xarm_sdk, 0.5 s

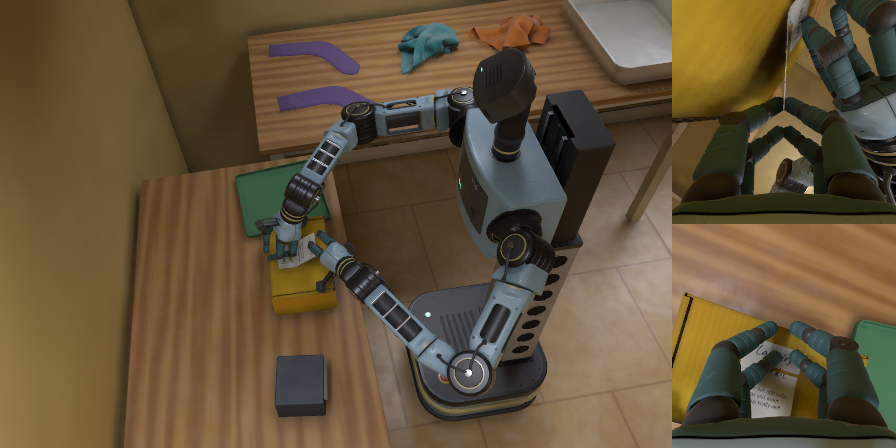R 613 -13 104, 42 7 -90, 32 -95 7, 11, tips 19 -14 131, 19 14 131, -19 14 131, -19 -11 129. L 499 -12 127, 40 -87 -28, 56 -1 83, 0, tips 18 6 131, 19 -6 131, -19 -6 130, -19 6 130. Base. Camera 521 911 1346, -5 -62 -78, -99 14 -5
right.set_servo_cartesian([613.4, -13.1, 103.8, 175.5, -24.9, 20.5])
right.set_gripper_position(87)
right.move_thumb(18.7, -14.0, 131.2)
right.move_index(18.6, 13.7, 131.1)
right.move_middle(-18.6, 13.7, 130.9)
right.move_ring(-18.6, -10.5, 129.4)
left.set_servo_cartesian([499.2, -11.8, 126.7, 108.4, 28.9, 33.7])
left.set_gripper_position(0)
left.move_thumb(18.5, 6.3, 130.7)
left.move_index(18.6, -5.7, 131.0)
left.move_middle(-18.6, -5.9, 130.5)
left.move_ring(-18.6, 6.0, 130.5)
base.move(0.0, 0.0, 0.0)

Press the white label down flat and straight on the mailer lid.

right.set_servo_cartesian([614.4, -14.1, 99.8, 175.4, -24.9, 20.5])
right.move_thumb(18.7, -14.2, 130.8)
right.move_index(18.6, 14.3, 130.9)
right.move_middle(-18.6, 14.4, 130.6)
right.move_ring(-18.6, -18.1, 132.3)
left.set_servo_cartesian([499.3, -11.8, 126.9, 108.5, 28.7, 33.7])
left.move_thumb(18.5, 5.3, 130.2)
left.move_index(18.6, -2.7, 130.0)
left.move_middle(-18.6, -4.4, 129.5)
left.move_ring(-18.6, 3.5, 129.5)
base.move(-0.2, 0.2, 0.0)
